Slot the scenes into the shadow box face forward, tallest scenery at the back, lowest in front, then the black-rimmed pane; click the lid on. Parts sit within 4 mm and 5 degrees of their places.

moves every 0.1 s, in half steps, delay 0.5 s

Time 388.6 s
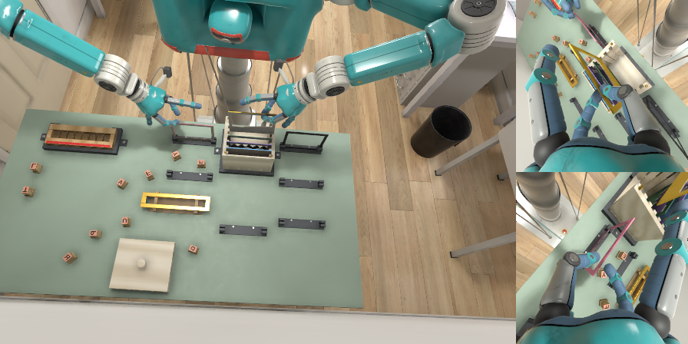C567 R458706376557582497495500400013t500487623i596500609m500513623r404500609e373616392 L522683367439579503505500600000t500504622i575500621m500495622r424500621e618610379

L498496501498502501500
L497496499498502504500
L497498499496502505500
hold
L499500503498502501500
L499502503498500501500
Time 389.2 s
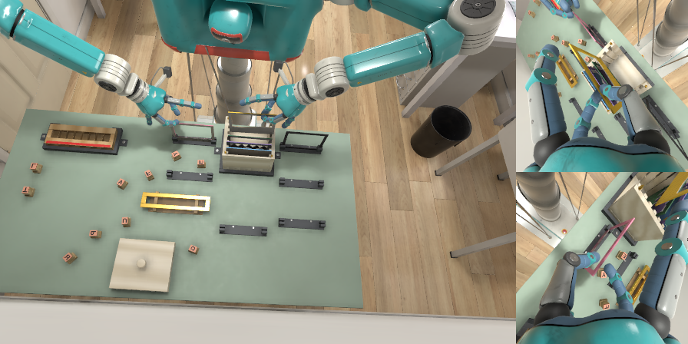C567 R458706376557582497495500400013t500487623i596500609m500513623r404500609e373616392 L521683367439579503505500600000t500504622i575500621m500495622r424500621e618611379

L498506501
L498506501
L497506502
L496506500e489496493
L497508502e491500494
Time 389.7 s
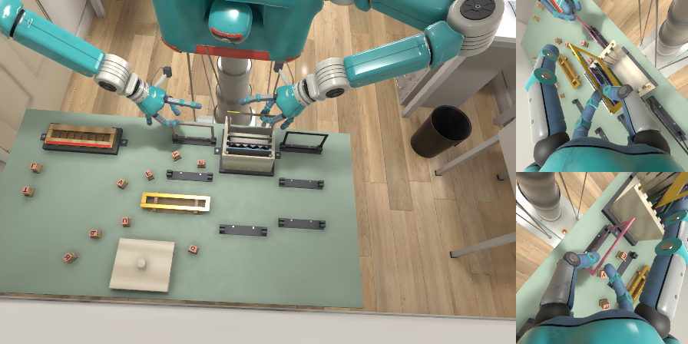C567 R458706376557582497495500400013t500487623i596500609m500513623r404500609e373616392 L521684367437577502506503600000t500504622i575500621m500495622r424500621e619612379

R501498502 L499512503501500502500e500508496
R509504495 L506524501500500504500
R513512487 L510536501500500507500
R510518489 L510552501500500507500
R506518494 L506560499500500504500
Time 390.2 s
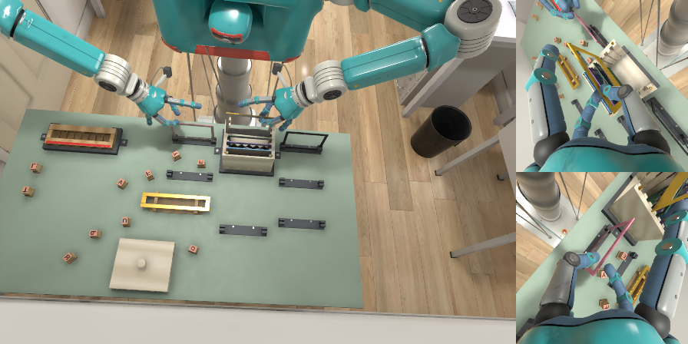C567 R458706376557582497495500400013t500487623i596500609m500513623r404500609e373616392 L520686366437577502506503600000t500504622i575500621m500495622r424500621e618612378

R502514499 L501556502
R499508503 L499548503
R498504501 L501542502i496500502r501500501
R499502498 L502534499500500493500i495500503m500528476
L499520498i494500504m500524479
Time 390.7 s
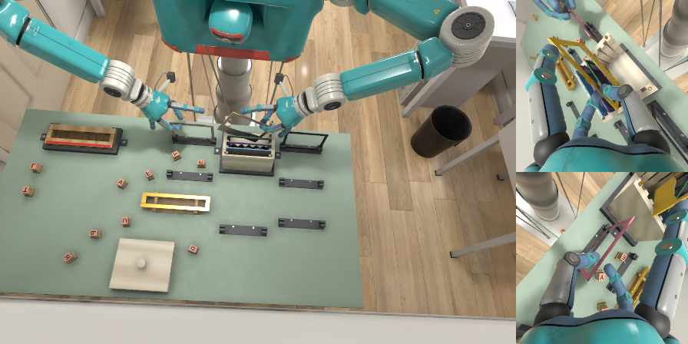C567 R460709374557582497495500400013t500487623i596500609m500513623r404500609e375618389 L522696366433574502506503600000t500504622i575500621m500495622r424500621e619618377

Li494500504
L499510498i493500505m500523480
hold
hold
hold
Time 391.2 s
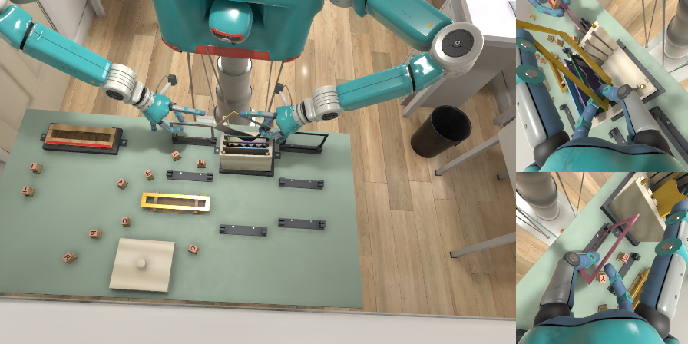C567 R460711374557582497495500400013t500487623i596500609m500513623r404500609e376621388 L522705367430571502506504600000t500504622i596500608m500499620r424500622e619626375

hold
R498500497
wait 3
R498482501t500496500m500504500
R500464500
R511444498m500504500e507460507
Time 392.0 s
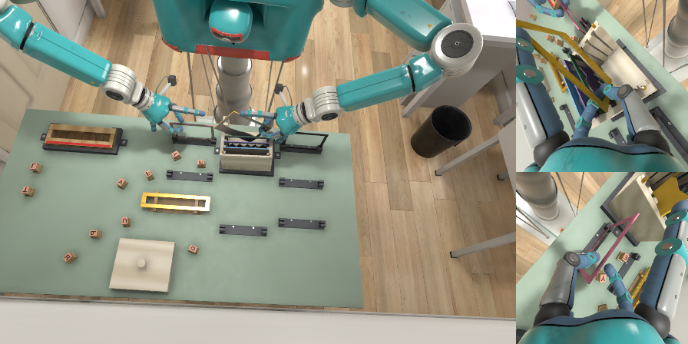C567 R460711374557582497495500400013t500487623i596500609m500513623r404500609e376621388 L522705367430571501506504600000t500505623i597500607m500499620r425500622e619627375

R523432495499500498500t500498500e510452505
R540424492497500495500
R553424491497500492500
R565430488498498489500
R574438487497498488500
R580448486497498488500e554474466
